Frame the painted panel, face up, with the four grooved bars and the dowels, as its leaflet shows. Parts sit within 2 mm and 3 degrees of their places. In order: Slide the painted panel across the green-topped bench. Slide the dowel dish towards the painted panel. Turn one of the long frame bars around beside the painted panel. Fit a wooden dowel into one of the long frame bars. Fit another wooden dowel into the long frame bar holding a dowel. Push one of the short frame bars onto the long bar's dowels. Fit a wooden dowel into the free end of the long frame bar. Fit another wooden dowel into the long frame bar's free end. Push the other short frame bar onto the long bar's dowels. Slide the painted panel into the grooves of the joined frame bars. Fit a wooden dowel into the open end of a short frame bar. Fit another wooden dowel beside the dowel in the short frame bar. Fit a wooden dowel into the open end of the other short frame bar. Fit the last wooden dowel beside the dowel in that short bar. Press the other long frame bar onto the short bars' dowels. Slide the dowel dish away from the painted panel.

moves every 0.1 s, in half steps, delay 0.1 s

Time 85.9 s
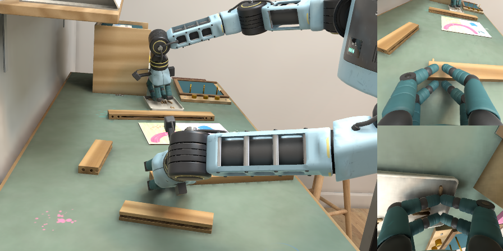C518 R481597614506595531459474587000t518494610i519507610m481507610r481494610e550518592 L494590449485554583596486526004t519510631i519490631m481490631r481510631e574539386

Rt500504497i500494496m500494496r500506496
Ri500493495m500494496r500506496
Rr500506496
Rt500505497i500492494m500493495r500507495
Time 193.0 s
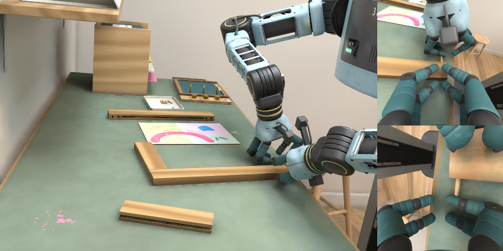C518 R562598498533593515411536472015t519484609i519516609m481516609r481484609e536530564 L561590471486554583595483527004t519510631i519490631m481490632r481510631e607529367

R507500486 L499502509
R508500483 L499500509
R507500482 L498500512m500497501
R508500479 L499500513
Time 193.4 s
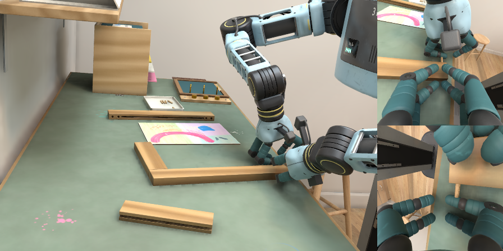C518 R563598496533593516411536472015t519484609i519515609m481516609r481484609e536530562 L560590471486554583595483527004t519510631i519490631m481491630r481510631e607529368

R509500476 L500500515
R509500476i500502501 L498500516m500496502
R509500481 Lr500501501
R508500483 Lm500496503
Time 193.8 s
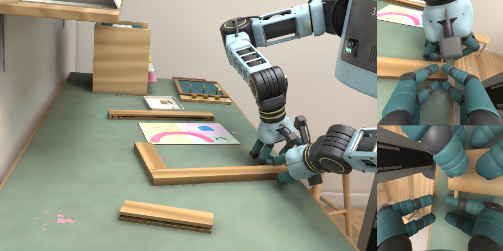C518 R563598494533593515411536473014t519484609i519515608m481516609r481484609e536531560 L560590471486555582595483527004t519510631i519490631m481491630r481510630e606529368

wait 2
Ri500503502 L499500518m500495504r500501502
L499500518504500500500
hold
Ri500504502
Lm500494503
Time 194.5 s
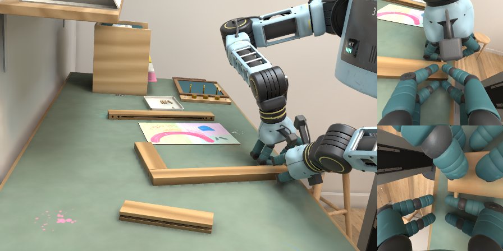C518 R564598494533593515410536474014t519484609i519515608m481516609r481484609e536531560 L560590471486555582595483527004t519510631i519490631m481491631r481510631e606529368

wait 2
R502500495i500504503 L500500511m500493504
R501500502 L502500506
R498500512 L503500503r500502501
R493496525503498501500
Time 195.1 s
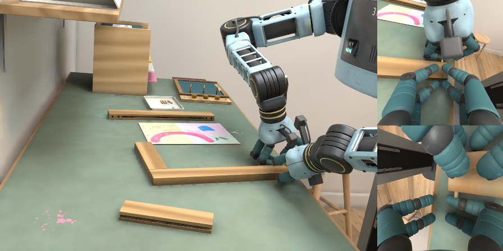C518 R564598494533593514411536473015t519484609i519516609m481516609r481484609e536531560 L560590471486555583595483527004t519510631i519490631m481491631r481510632e607529367

R484478535506512504500 L503496503m500493503r500501500
R474460546509532507500 L501494502m500493502r500500499
R463450557516562513500i500501501 L491492499r500499499
R451452569522586515500i500498499 L481496497m500496500
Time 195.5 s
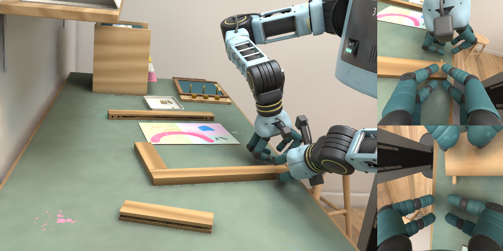C518 R561594499532594514408535482018t519484609i519519611m481516609r481484609e536529565 L561590471486554583595483527004t519510631i519490631m481487633r481511632e607529367

R440458584525602518500i500497498 L482502499
R429466598525610518500 L489506500m500504498
R419470611526614515500 L496506502m500505498
R411476623525616513500 Lm500505498
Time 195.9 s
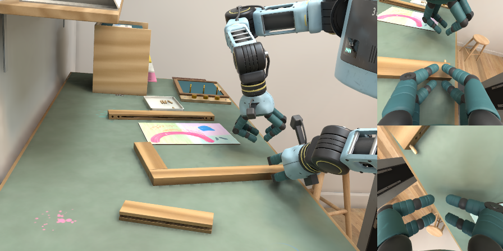C518 R551588512530595509410525537016t519484609i519516609m481516609r481484609e540523580 L558590470486554583595483527004t519510631i519490631m481486633r481510631e606529368

R405480630525616513500 Lm500504498
R401484636524616511500
R397488640524616509500 Lm500502499
R394492643523616508500e563474560
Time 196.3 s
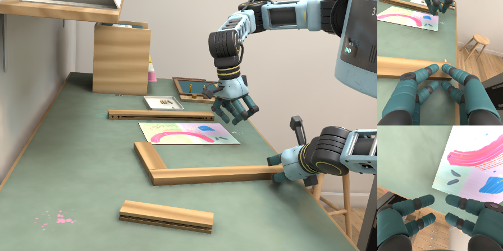C518 R536585531528596503449512585015t519484609i519516609m481516609r481484609e551518596 L558590470486554583595483527004t519510631i519490631m481490631r481510631e606529368

R394496643522616506500e552478545 L501500502
R398500642521616504500e540480533 Lm500500501
R400504637520616502500 Lm500499501
R404506632520616500500
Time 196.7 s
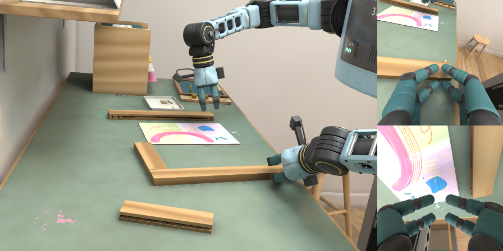C518 R519584553525597496510501600015t519484609i519516609m481516609r481484609e560514605 L558590471486554583595483527004t519510631i519490631m481491631r481510631e606529368

R412510620520616500500
R421512610519616498500
R431516593518614497500 Lm500498501
R442520579515608496500
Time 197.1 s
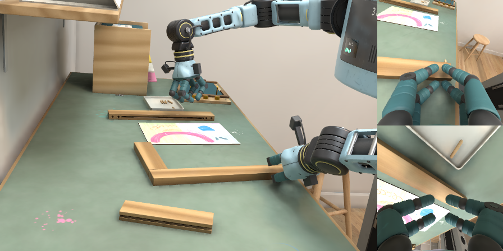C518 R505586572523597490567492574015t519484609i519516609m481516609r481484609e562513606 L558590471486554583595483527004t519510631i519490631m481491631r481510631e606529368

R456522560511584495500
R467524545507558497500 Lm500497501
R481520526506532498500
hold
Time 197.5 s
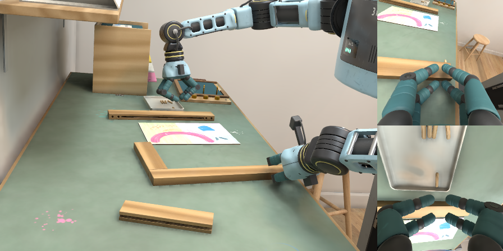C518 R498589582520597486592486537015t519484609i519516609m481516609r481484609e560515605 L558590471486554583595483527004t519510631i519490631m481491631r481510631e606529368

hold
hold
R502500499501500502500 Lm500496501
hold
hold
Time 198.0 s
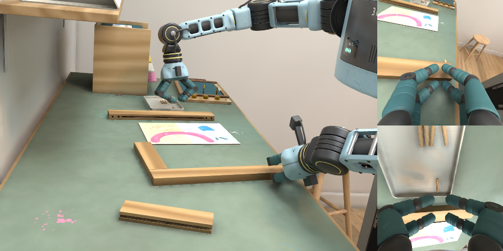C518 R497590583520597487593485533015t519484609i519516609m481516609r481484609e559516604 L558590471486554583595483527004t519510631i519490631m481491631r481510631e606529368

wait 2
R501498497
Lm500496501
R502498495
hold
R501498497
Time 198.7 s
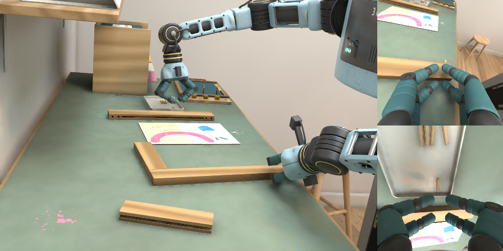C518 R497590582520597487593486533015t519484609i519516609m481516609r481484609e559516604 L558590471486554583595483527004t519510631i519490631m481490631r481510631e606529368

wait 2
R502498499
R502500499
R501510502
R499522503
R499530503
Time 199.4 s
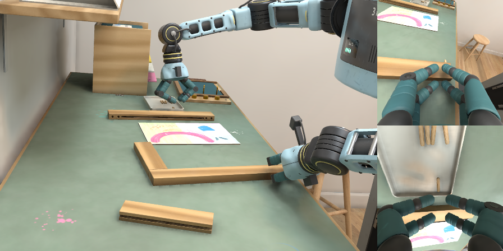C518 R497591582519597487593486533015t519484609i519516609m481516609r481484609e559516604 L558590471486554583595483527004t519510631i519490631m481490631r481510631e606529368

R501530502 Lm500497502
R500526500
R502520499
R502514499
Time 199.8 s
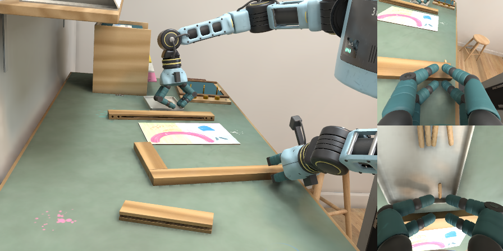C518 R497595583520597487593486533015t519484609i519516609m481516609r481484609e558517603 L558590471486554583595483527004t519510631i519490631m481490631r481510631e606529368

hold
Lm500496501
hold
R503500501500502500500
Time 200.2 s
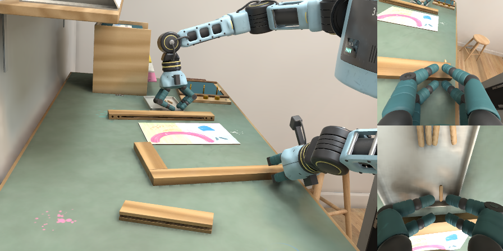C518 R497597582519597487593486533015t519485609i519516609m481516609r481484609e557518602 L558590471486554583595483527004t519510631i519490631m481490631r481510631e606529368

hold
Rt500499501
R502500499t500504501i500495500m500495500r500505500
hold
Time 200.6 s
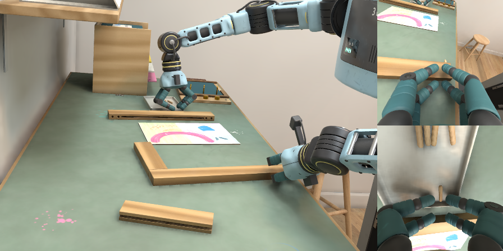C518 R497597583519597487593486533015t519485609i519516609m481516609r481484609e557518603 L558590471486554583595483527004t519510631i519490631m481490631r481510631e606529368

Rt500505500i500495500m500495500r500505500
Rt500505500i500495500m500495500r500505500
Rt500505500i500495500m500495500r500505500
Rt500505500i500495500m500495500r500505500
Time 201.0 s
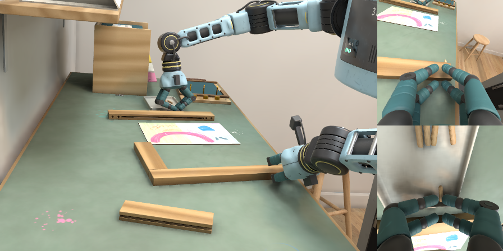C518 R497597583519597487593486533002t519491609i519510609m481510609r481490609e557518603 L558590471486554583595483527004t519510631i519490631m481490631r481510631e606529368

Rt500501500i500499499m500499499r500501499
Rt500502498i500496497m500496497r500504497
hold
Rt500502499i500496498m500496498r500504498
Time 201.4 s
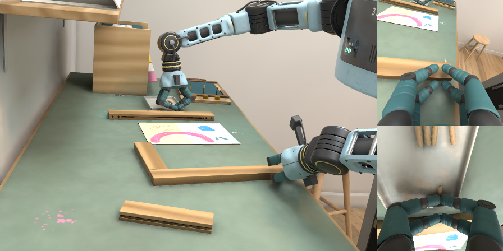C518 R497597583519597487593486533000t519494608i519507608m481507608r481493609e557518603 L558590471486554583595483527004t519510631i519490631m481490631r481510631e606529368

Ri500496498m500496498r500504498
Rt500503498i500495497m500495497r500505497
hold
Ri500494496m500495496r500505496
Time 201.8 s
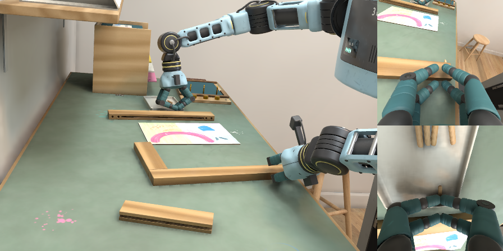C518 R497597583519597487593486533000t519494609i519507609m481506608r481494608e557518603 L558590471486554583595483527004t519510631i519490631m481490631r481510631e606529368

R502494499
R502488499
R502476499t500504498
R503468497500496500500
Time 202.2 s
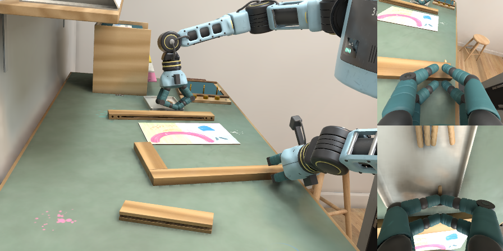C518 R497596583519597487593486533000t519494609i519507609m481506608r481494608e558518603 L558590471486554583595483527004t519510631i519490631m481490631r481510631e606529368

R511458485497478503500
R523454466496454506500
R535456446494426511500
R546464430494402511500t500504496m500494496r500506496e517480514
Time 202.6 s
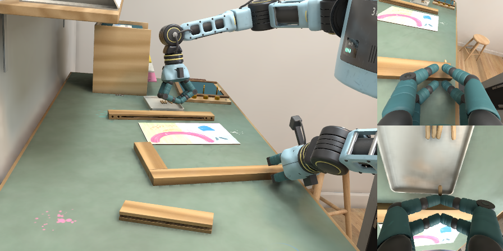C518 R498590580519597488588488545000t519494609i519507609m481506608r481494608e559516604 L558590471486554583595483527004t519510631i519490631m481490631r481510631e606529368

R557472415492388512500t500505496i500492495m500493495r500507495 Le494498501
R564478401491382510500t500506495i500491493m500492494r500508494
R574484388492380508500i500490492m500491493r500509493
R580488377492380506500t500507494i500489491m500490492r500510492
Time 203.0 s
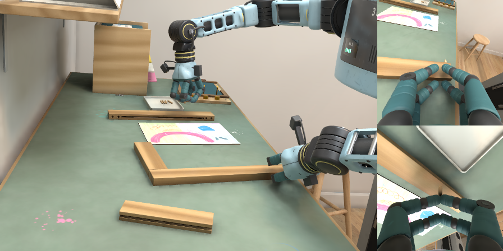C518 R507586567517598495549496587000t519494609i519507609m481505608r481495608e562513606 L558590471486554583595483527004t519510631i519490631m481490631r481510631e606529368

R585492368493378503500i500487490m500489491r500511491
R589496362494378501500t500508494
R591502357495378498500m500489491
R593506356494378496500t500508493i500487489r500511491e428512433 Lm500497501
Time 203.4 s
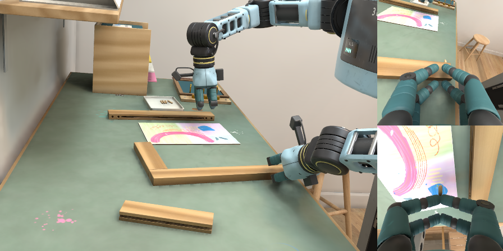C518 R520585547515599504485499599000t519494609i519507609m481505608r481495608e559514604 L558590471486554583595483527004t519510631i519490631m481490631r481510631e605529368

R593510356495378493500e422518418
R592512358496378491500e416516401
R588516365497380488500
R585520368496380486500
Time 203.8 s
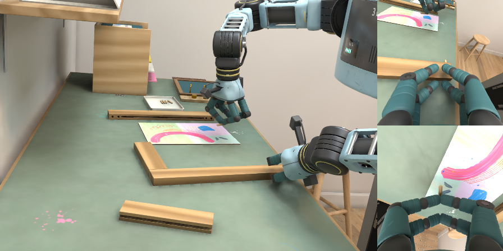C518 R533586525513598512428502569000t519494609i519507609m481505608r481495608e547516593 L558590471486554583595483527004t519510631i519490631m481490631r481510631e605529368

R579524379497380484500
R570528389497380482500
R561530404498384481500
R550534420498394481500
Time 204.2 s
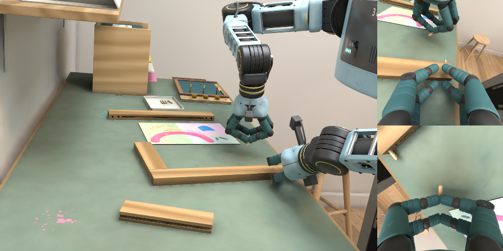C518 R545590506512597519401510511000t519494609i519507609m481505608r481495608e536520573 L558590471486554583595483527004t519510631i519490631m481490631r481510631e605529368

R538534436498424486500
R528534453
R517528473
R510522487t500507495i500488490m500490492r500510492
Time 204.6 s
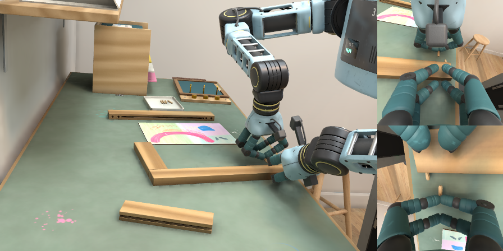C518 R551595496511597524406517471000t519494609i519507609m481505608r481495608e533524557 L558590470486553583595483527004t519510631i519490631m481490631r481510631e605529368

Rt500505497i500492493m500493495r500507495
Rt500503498i500494495m500495497r500505497
hold
R501500502500500500500
